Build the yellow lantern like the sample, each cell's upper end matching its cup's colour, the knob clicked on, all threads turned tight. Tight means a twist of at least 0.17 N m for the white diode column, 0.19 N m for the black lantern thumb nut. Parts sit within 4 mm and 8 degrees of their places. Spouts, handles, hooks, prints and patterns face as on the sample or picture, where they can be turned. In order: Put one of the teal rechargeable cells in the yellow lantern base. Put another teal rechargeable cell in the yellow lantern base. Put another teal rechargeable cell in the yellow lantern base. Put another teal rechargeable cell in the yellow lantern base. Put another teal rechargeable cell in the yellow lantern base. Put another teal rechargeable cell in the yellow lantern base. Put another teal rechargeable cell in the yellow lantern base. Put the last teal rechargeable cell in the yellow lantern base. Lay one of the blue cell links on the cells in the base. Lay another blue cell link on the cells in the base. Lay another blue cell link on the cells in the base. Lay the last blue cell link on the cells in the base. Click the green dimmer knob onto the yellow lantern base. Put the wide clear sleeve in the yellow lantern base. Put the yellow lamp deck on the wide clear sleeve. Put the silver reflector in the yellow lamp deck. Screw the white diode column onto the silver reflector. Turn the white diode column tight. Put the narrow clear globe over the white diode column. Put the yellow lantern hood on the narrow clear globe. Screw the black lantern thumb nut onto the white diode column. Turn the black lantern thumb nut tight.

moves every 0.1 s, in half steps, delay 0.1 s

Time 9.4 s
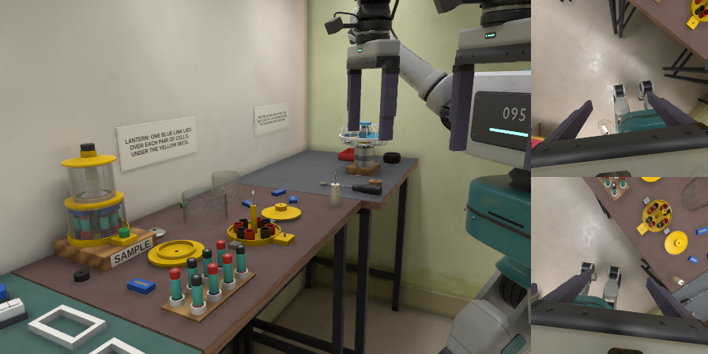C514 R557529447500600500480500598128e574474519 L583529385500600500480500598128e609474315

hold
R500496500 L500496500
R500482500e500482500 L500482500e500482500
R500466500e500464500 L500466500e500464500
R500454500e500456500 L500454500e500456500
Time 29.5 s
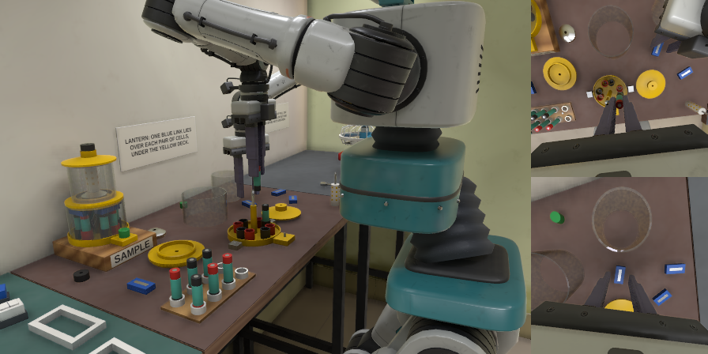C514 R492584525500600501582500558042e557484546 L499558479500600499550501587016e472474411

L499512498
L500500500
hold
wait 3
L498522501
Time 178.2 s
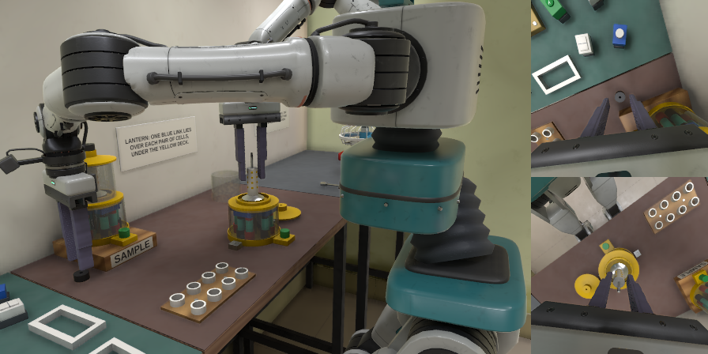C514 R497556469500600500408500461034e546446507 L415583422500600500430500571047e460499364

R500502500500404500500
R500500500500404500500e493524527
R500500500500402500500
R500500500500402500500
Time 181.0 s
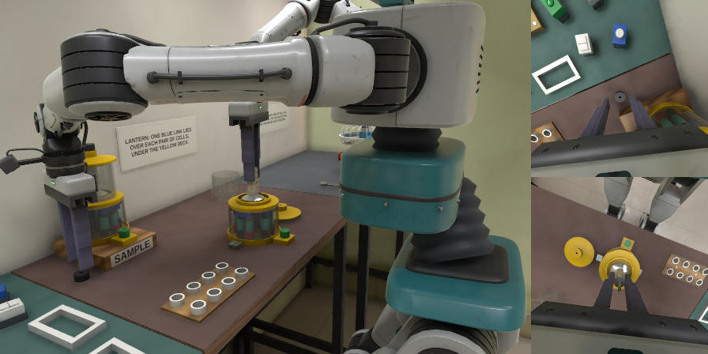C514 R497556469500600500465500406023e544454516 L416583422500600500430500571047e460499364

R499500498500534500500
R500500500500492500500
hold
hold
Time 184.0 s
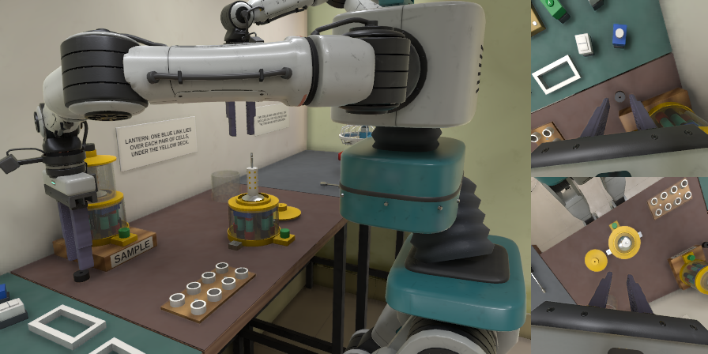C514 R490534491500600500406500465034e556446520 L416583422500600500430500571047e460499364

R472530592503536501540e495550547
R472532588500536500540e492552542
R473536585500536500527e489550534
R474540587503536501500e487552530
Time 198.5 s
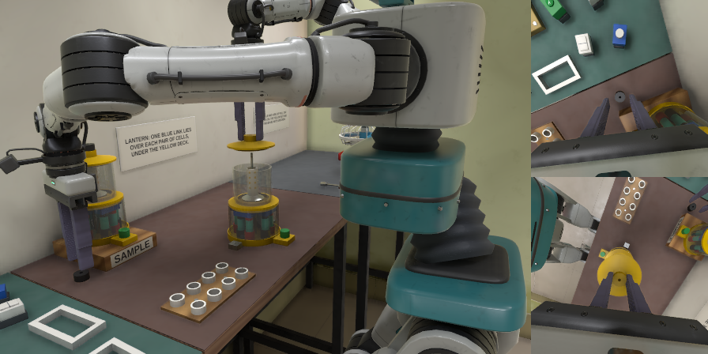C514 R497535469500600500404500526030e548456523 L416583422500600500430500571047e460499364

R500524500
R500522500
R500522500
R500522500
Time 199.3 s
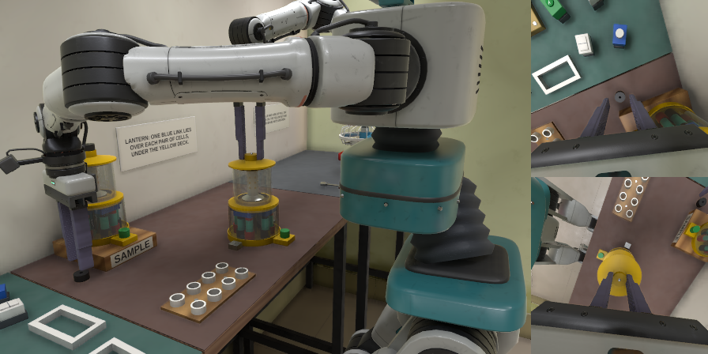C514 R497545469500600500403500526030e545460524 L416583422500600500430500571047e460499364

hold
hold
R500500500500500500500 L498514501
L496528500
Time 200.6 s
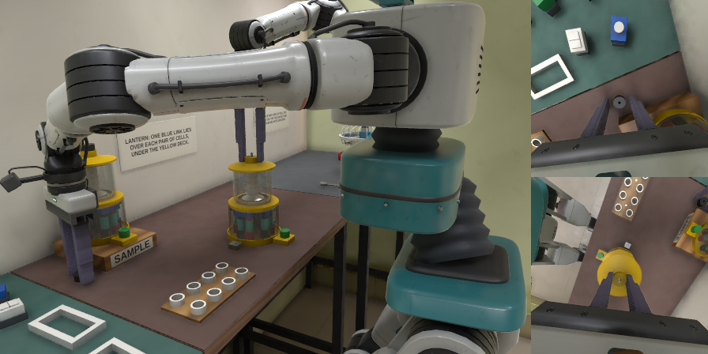C514 R497546469500600500403500526030e545460524 L415591422500600500430500571042e460503366

hold
hold
L500500500500500500496
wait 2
R502474503500494500500 L500470500
R504450511500488500500 L500436500
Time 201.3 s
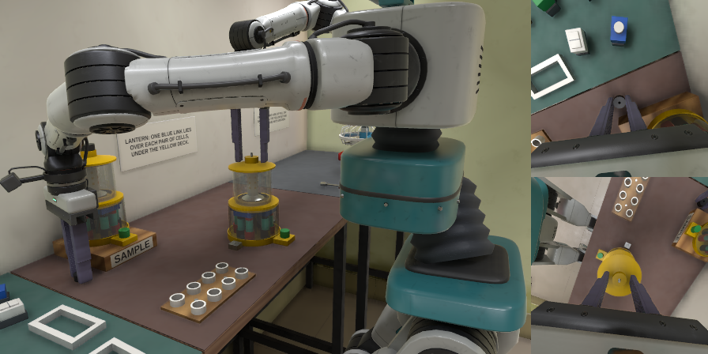C514 R497546469500600500403500526048e545460524 L415590422500600500430501571027e460503366

R514444536500478500500e536480523 L501410502
R525454559500468500500e550490543 L504402502500498500500
R531468574500464500500 L511398507500494500500
R533480580500462500500 L523400512499494498500
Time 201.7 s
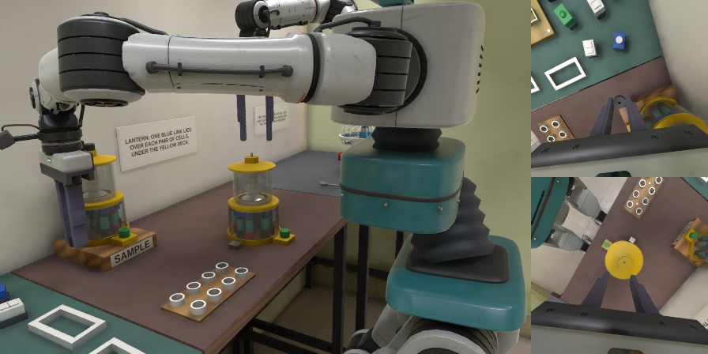C514 R501534479500600500400500506048e553457529 L416570423500600500429500570027e460495363

R534488582500462500500 L537406520499494498500
R535494581502464499500 L548414528500494500500
R534498582502464499500 L559422535500494500500e506458506
R534500582502462499500 L569432539499492498500
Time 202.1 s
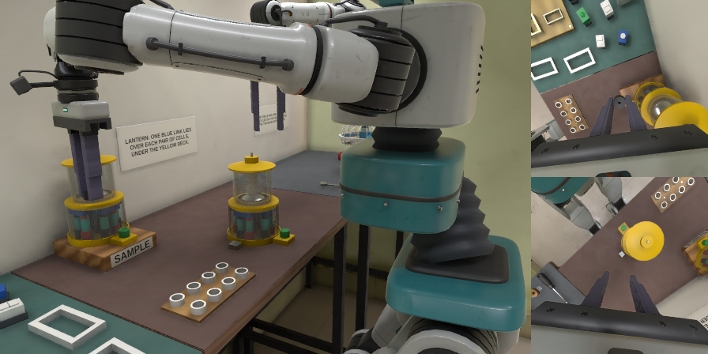C514 R508532497499600500402499478048e566461542 L425550428499600500425499567027e462486362

R535506584502462499500 L576444544499492498500
R533510580500464500500 L581452548499494498500
R529518571500466500500 L584460549499494498500
R523522556502472499500 L586466549502494499500
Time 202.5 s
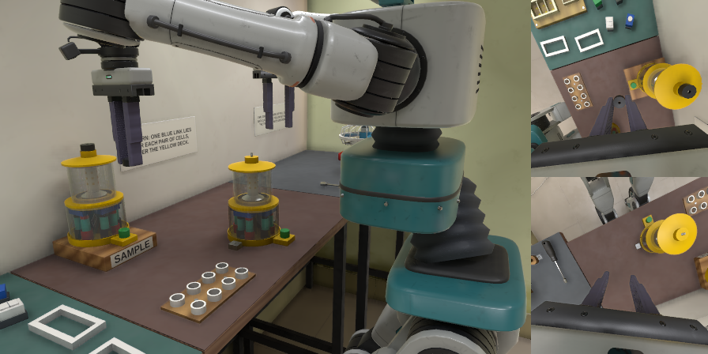C514 R516534515499600499412499452048e580469551 L442538438499600500422500562027e463479365

R514516531502484499500 L589474550502494499500
L589480550501494497500e505474541
L590486552499494498500e507472549
L591490554500492500500e509474552
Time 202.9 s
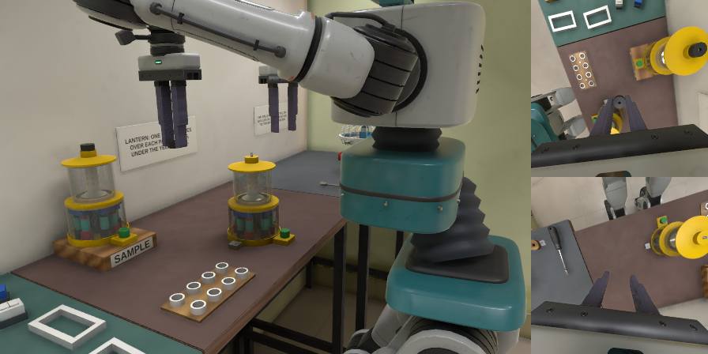C514 R518536521500600500418500443048e586473554 L461532449500600500419500559027e464473373

L591496554502492499500
L591500554502494499500
L590506552502494499500
L587514551501494497500
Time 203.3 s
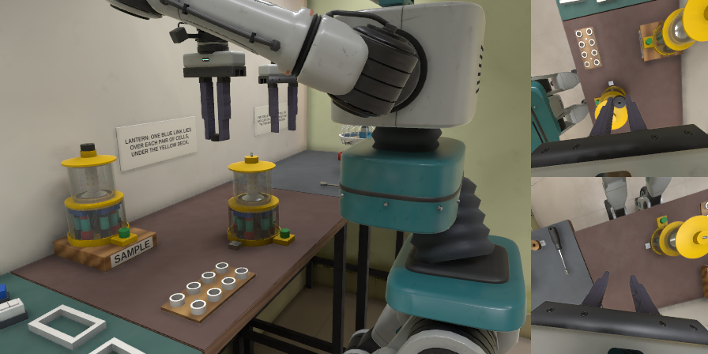C514 R518536521500600500418500443048e586473554 L482532461499600500416500554027e466468386

L575524542501494497500
L556530533
L531520517502498499500
L510508506
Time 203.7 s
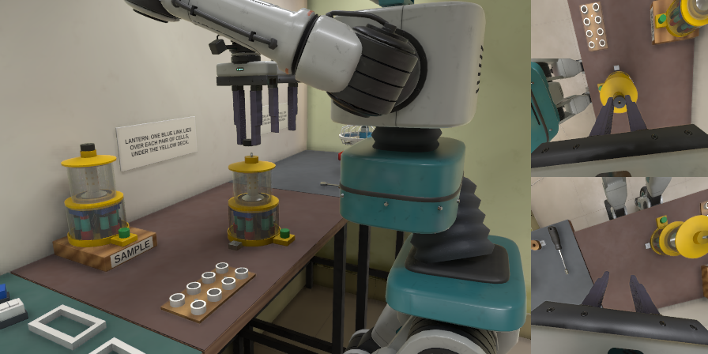C514 R518536521500600500418500443048e586473554 L497537469500600500414500551027e469468399

hold
L497500499500500500500
hold
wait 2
L501508502
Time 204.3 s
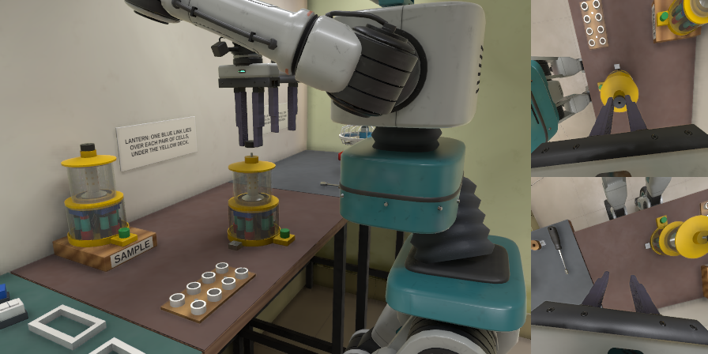C514 R518536521500600500418500443048e586473554 L497537469500600500414500551027e469468399

L501516502
L500518500
L499514498
L499512498
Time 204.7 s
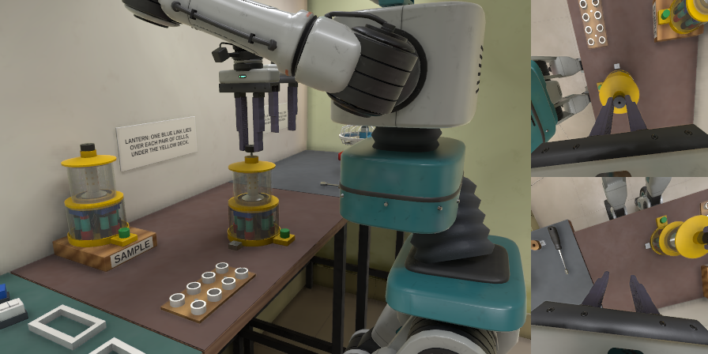C514 R518536521500600500418500443048e586473554 L497540470500600500414500551027e469469400

L500510500
L500510500
Le504494502
hold
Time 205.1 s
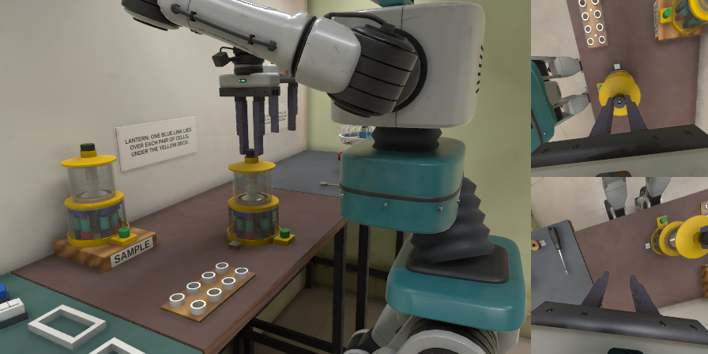C514 R518536521500600500418500443048e586473554 L497542469500600500414500551027e468470400

hold
L498500501500540500500
L498500501500582500500
L498500501500596500500
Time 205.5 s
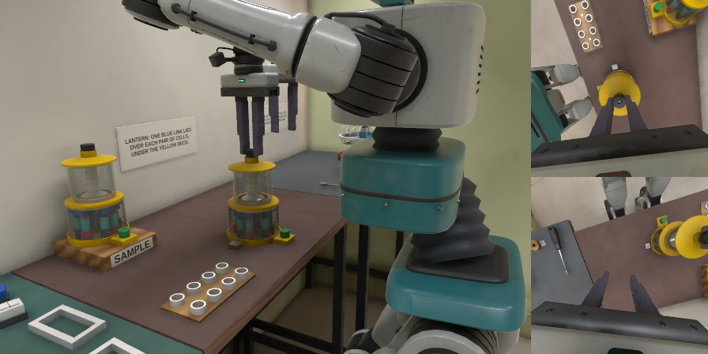C514 R518536521500600500418500443048e586473554 L497542469500600500427500568027e468470400

L498500501500596500500
L498500501500596500500
L498500501500596500500e497512502
L498500501500596500500
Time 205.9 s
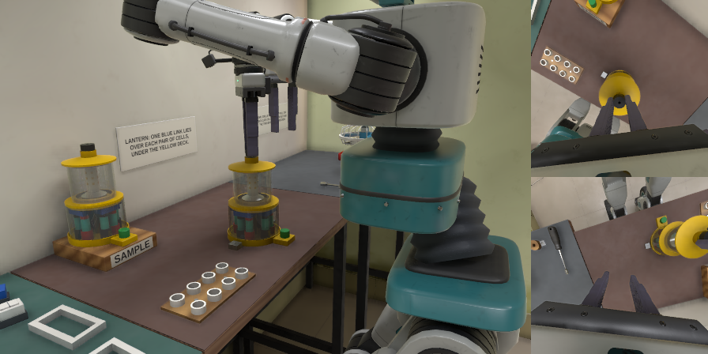C514 R518536521500600500418500443048e586473554 L497542469500600500491500600027e467476401

L500500500500596500500
L498500501500596500500
L498500501500596500500
L498500501500596500500
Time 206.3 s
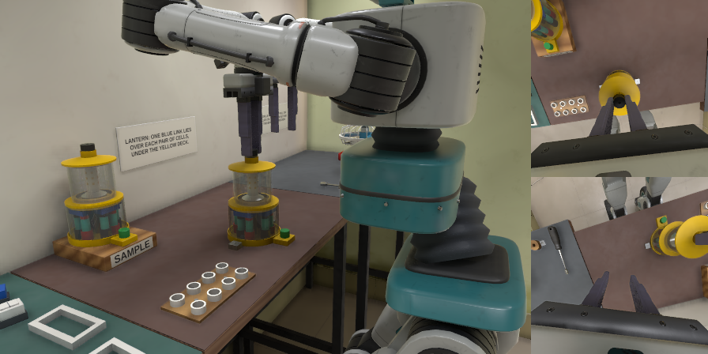C514 R518536521500600500418500443048e586473554 L497542469500600500561500580027e466479401

L498500501500596500500e498508501
Re501492497 L500500500500596500500
L500500500500590500500
L498500501500556500500
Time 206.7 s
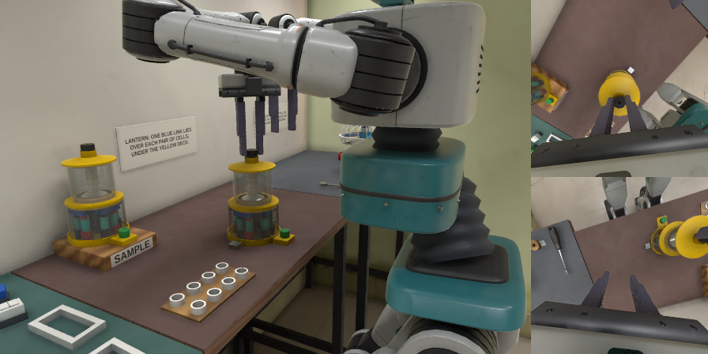C514 R518536521500600500418500443048e586472554 L497542469500600500598500519027e465482402

hold
L498500501500502500500
hold
L498500501500498500510
L498500501500492500500
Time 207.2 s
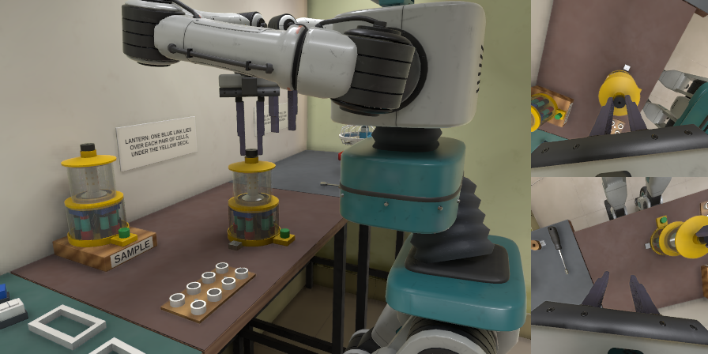C514 R518536521500600500418500443048e586472553 L497542469500600500600500502027e465483402

L498498501500478500500
L498498501500444500500
L502500499500410500500
L502500499500396500500
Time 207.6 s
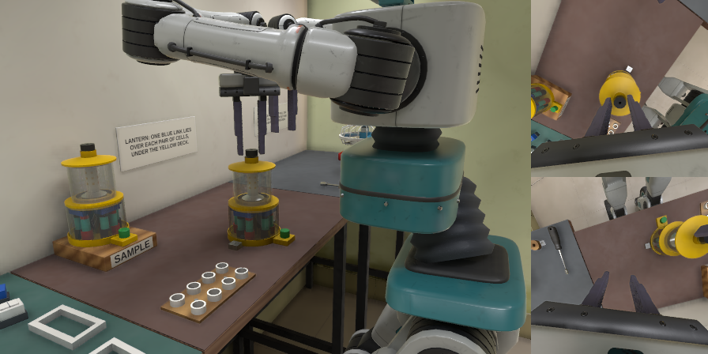C514 R518536521500600500418500443048e586472553 L497542470500600500597500523037e465482402

L500500500500394500500
L500500500500394500500e504478495
L500500500500396500500
L500500500502396499500
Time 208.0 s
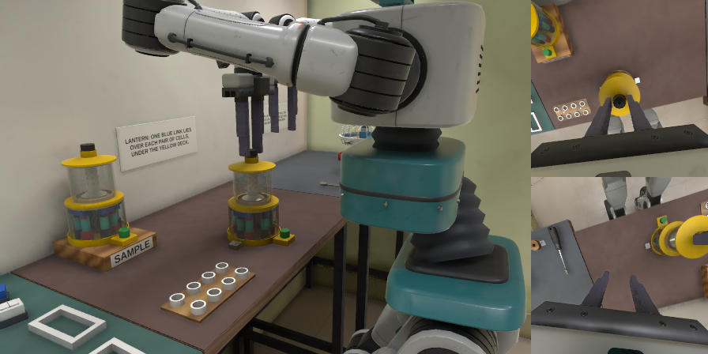C514 R518536521500600500418500443048e586472553 L497542469500600500551501586037e466478401

L500500500502394499500
L500500500500394500500e507476496
L500500500500394500500
L503500501500394500500
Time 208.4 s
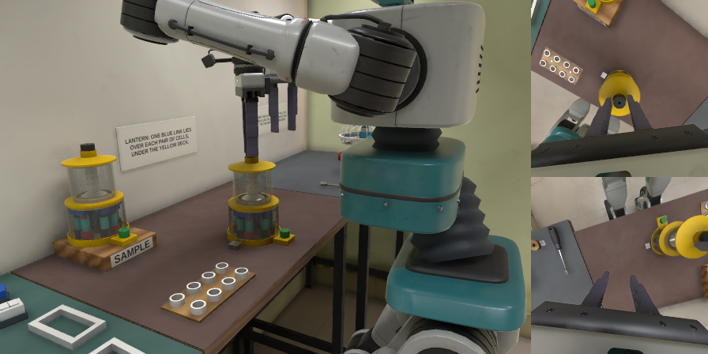C514 R518536521500600500418500443048e586472553 L497542469500600500473500596037e467474401

L500500500500396500500
L500500500500396500500
L500500500500394500500e511472496
L500500500500394500500
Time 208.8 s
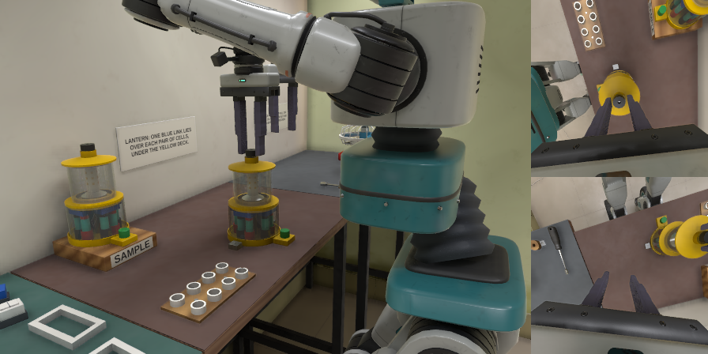C514 R518536521500600500418500443048e586472553 L497542469500600500412500547037e469470400

L500498500500396500500
L500500500500396500500
L500500500500394500500
L500500500500394500500e517468497
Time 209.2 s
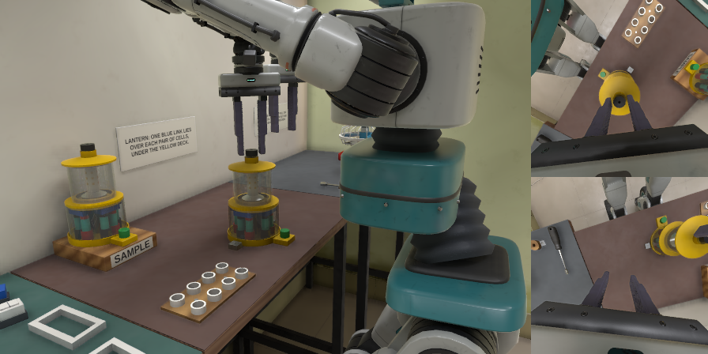C514 R518536521500600500418500443048e586472553 L497542470500600500405500469037e471464400

L500500500500396500500
L500500500500396500500
L500500500500394500500
L500500500500394500500
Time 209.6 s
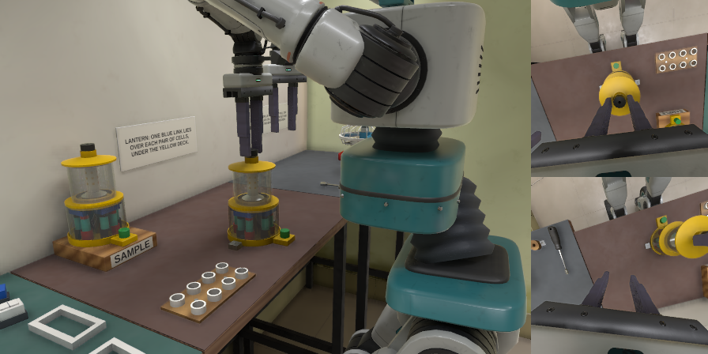C514 R518536521500600500418500443048e586472553 L497542470500600500457500410037e475458400

L500498500498396501500
L500498500498396501500e531464505
L500500500500402500486
L500500500500436500500
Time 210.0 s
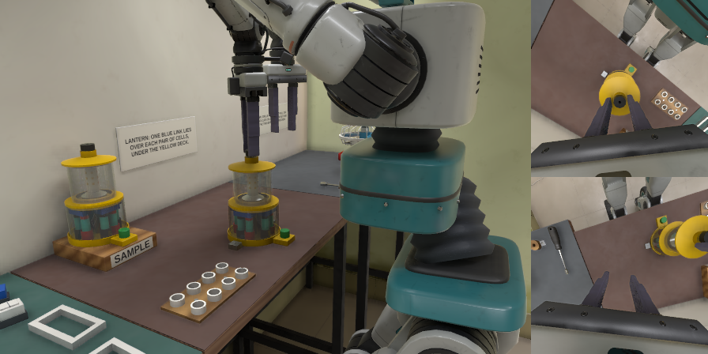C514 R518536521500600500418500443048e586472553 L497542470500600500535500406037e480451400

L500500500500480500500
L498500501500538500500
L498500501500586500500
L498500501500606500495
